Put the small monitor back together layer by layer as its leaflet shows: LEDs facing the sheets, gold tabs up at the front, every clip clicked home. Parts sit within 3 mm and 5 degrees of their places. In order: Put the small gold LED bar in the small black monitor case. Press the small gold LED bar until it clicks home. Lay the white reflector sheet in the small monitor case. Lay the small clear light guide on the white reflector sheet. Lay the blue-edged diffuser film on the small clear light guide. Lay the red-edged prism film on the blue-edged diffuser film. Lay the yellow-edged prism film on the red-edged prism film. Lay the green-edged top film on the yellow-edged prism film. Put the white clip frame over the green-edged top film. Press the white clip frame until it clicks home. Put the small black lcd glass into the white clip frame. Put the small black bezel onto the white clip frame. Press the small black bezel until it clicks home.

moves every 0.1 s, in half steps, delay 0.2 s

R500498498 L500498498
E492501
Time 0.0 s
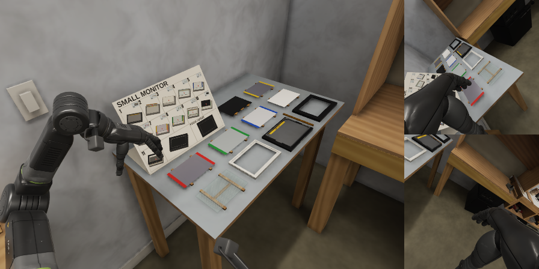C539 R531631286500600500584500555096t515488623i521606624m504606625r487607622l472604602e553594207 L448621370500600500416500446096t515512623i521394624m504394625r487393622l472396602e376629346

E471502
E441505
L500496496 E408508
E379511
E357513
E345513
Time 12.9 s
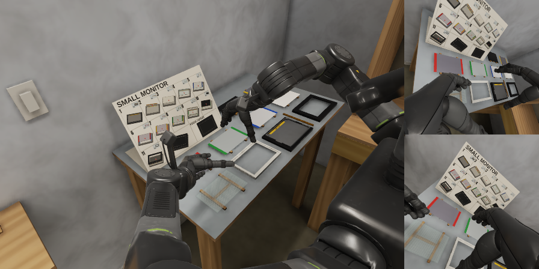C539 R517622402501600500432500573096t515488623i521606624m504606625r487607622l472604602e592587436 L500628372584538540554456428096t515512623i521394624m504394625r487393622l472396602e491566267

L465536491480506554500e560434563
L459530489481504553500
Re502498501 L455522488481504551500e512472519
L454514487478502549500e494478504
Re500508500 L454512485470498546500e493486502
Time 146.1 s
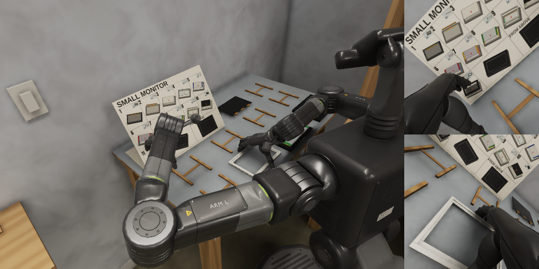C539 R538678429499600501427499568096t515474615i521618617m504621617r488619614l472616593e615638466 L456654411500600500559500419096t515512623i521394624m504394625r487393622l472396602e468610312

R504502498500500500500t500507503i500497500m500497500
Rt500508503i500495501m500497500r500496501
Rr500497501
Rt500509503i500496502m500497501r500497501l500499501
R502500502m500497502r500498501
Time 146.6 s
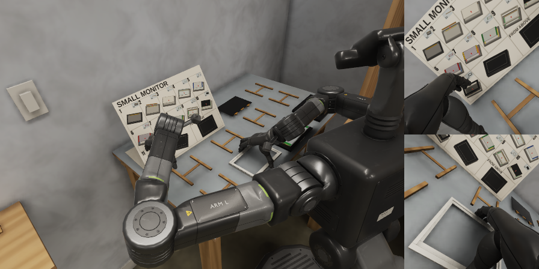C539 R538678428499600501426499568096t515477617i521615617m504618618r488615617l472611597e615638466 L456654411500600500559500419096t515512623i521394624m504394625r487393622l472396602e468610312

Ri500495503
R502498502i500493503m500497502r500497501l500499501
R502496502r500496501
R502492502
R502486500
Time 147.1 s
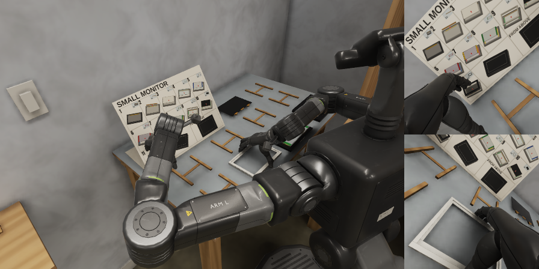C539 R538678429499600501426499568096t516479618i521616618m504616619r488615617l472610599e615638467 L456654411500600500559500419096t515512623i521394624m504394625r487393622l472396602e468610312

R502480498
R502476498t497506503r500498501
R502472500
R502470500
R502470500t500508503m501500500
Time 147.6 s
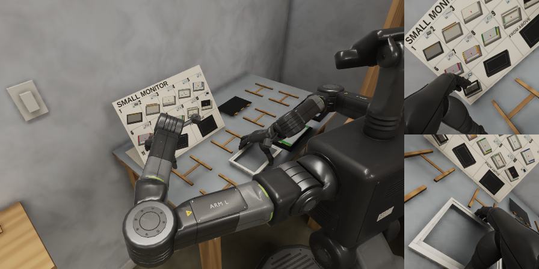C539 R538673429499600501427498568096t514478618i521615618m504616620r488615617l472609599e614636467 L456654411500600500559500419096t515512623i521394624m504394625r487393622l472396602e468610312

R502480500
R502490498
hold
hold
Rm499499500r501497501
R511492509
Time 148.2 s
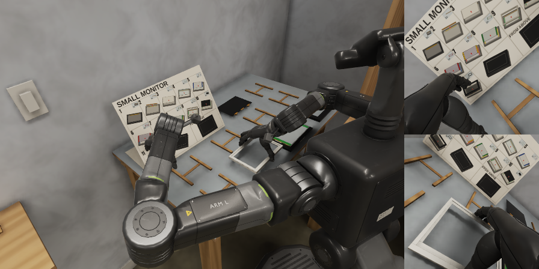C539 R538670429499600501427499568096t514478618i521615618m505616620r488615617l472609599e613634467 L456654411500600500559500419096t515512623i521394624m504394625r487393622l472396602e468610312

R531480524
R553472545502500500500t501507502r500497501
R574474561504500500500
R588480571e615484525
R592486576504500500500t499505502i500493503e629486518
R591490578504500500500e634490506
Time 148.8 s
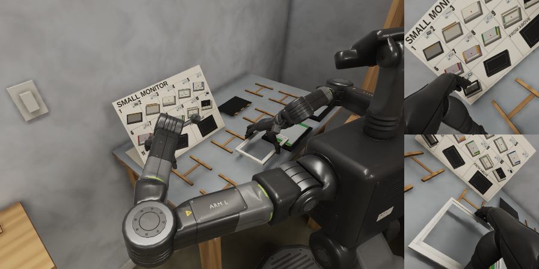C539 R549665438498600502427497568096t516479618i521616618m504616619r488615617l472609599e631631472 L456654411500600500559500419096t515512623i521394624m504394625r487393622l472396602e468610312

R591496578506500500500e639496494
R588502573e631498482
R578506565504500500500e618500475
R563514552t498506502i500493503e594502474
R544520537
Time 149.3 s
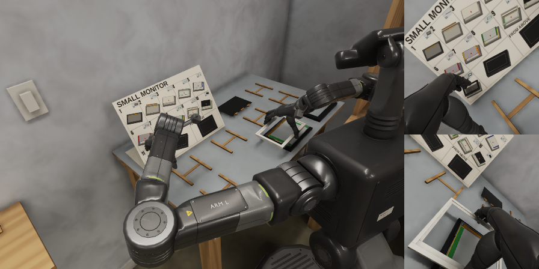C539 R573664459498600506426494568096t516478618i521615618m504616619r488615617l472609599e664630471 L456654411500600500559500419096t515512623i521394624m504394625r487393622l472396602e468610312

R525518522502502500500
R511510509
hold
hold
R502510500500498502500
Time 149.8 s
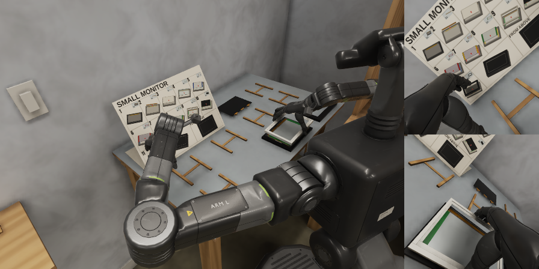C539 R579668465498600507427493568096t515478618i521615618m504616619r488615617l472609599e674631467 L456654411500600500559500419096t515512623i521394624m504394625r487393622l472396602e468610312

R502520500500496504500
R504522500
R504512500
R502506502
R502502504
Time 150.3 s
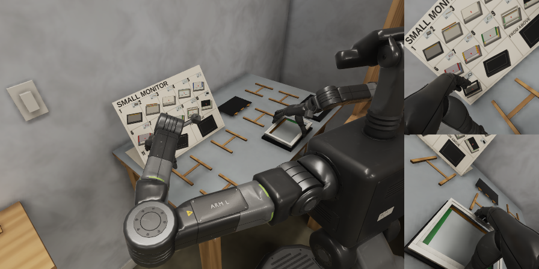C539 R579672465496600507426492567096t515478618i521615618m504616619r488615617l472609599e675633466 L456654411500600500559500419096t515512623i521394624m504394625r487393622l472396602e468610312

R502500506
R502498506498500502500i500492503m501500500r500496502
R502502506494500502500
R502506504490500501500
R502508504488500501500m500498501r500495502
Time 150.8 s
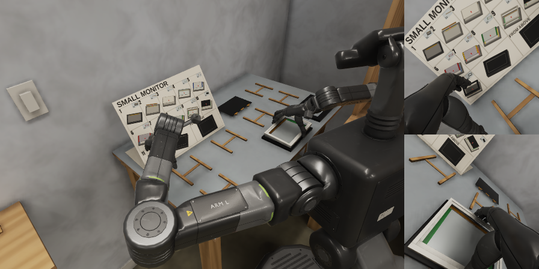C539 R579672466495600505426493567096t515478618i521615618m504616619r488614618l472609599e676634466 L456654411500600500559500419096t515512623i521394624m504394625r487393622l472396602e468610312

R502506504488500501500
R502506502492500500500
R504504500496500500500
hold
R502500500t498505502i499495502r500497501
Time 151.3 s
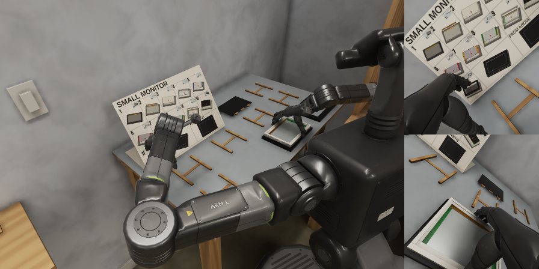C539 R579674466495600498426498567096t515478618i522615619m504615620r488614618l472609599e677634465 L456654411500600500559500419096t515512623i521394624m504394625r487393622l472396602e468610312

Rt499501501i500498501m500499500r500499500
Rt500499500i500501500m500501500r500501500
Rt499499499i500501499m500502499r500501499l500501499
Rt500499498i500502498m500503498r500502499l500502498
Rt501498499i500502498m500503498r500502498l500503497
